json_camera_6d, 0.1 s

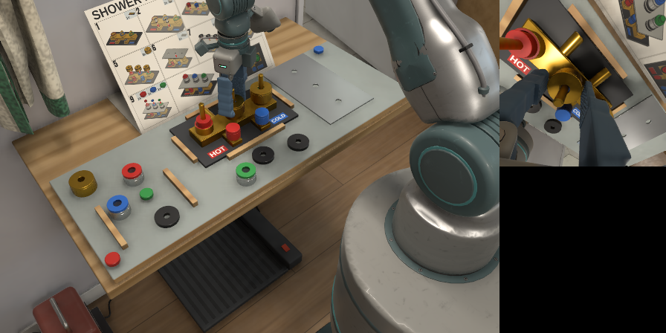R -28 -163 1101, 5 68 73, 37 -69 62, 56. Camera 773, -4 -68 -73
{"arm": {"position": [-0.028, -0.163, 1.101], "rotation": [-0.926, -0.245, 0.286, 0.374, -0.689, 0.620], "gripper": 0.056}}

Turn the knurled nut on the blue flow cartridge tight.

{"arm": {"position": [-0.044, -0.164, 1.104], "rotation": [-0.988, 0.139, -0.069, -0.148, -0.720, 0.678], "gripper": 0.066}}
